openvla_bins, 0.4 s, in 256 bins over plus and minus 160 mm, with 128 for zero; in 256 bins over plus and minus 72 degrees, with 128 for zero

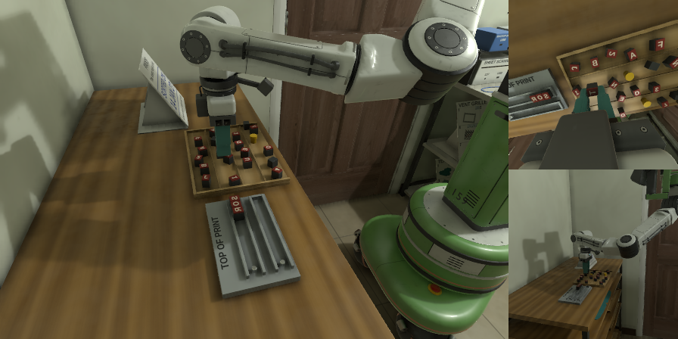R -66 -49 627, -1 81 59, -17 -58 80, 19. Base. Camera 412, 0 -81 -59

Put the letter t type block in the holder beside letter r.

142 158 83 124 173 167 0 128 128 128
